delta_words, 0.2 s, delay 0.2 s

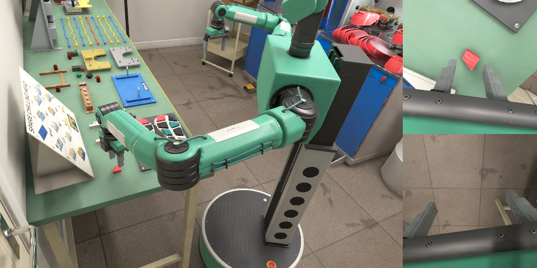R 130 647 1505, 0 100 -1, -81 -1 -58, 110. L -239 784 773, -1 100 4, 73 3 -68, 43. Base. Camera 1700, 6 63 77, 100 -9 0

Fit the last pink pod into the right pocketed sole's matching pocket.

R right 0 L left 1 down 1 away 1 tipnear 3 cw 18 B500500500
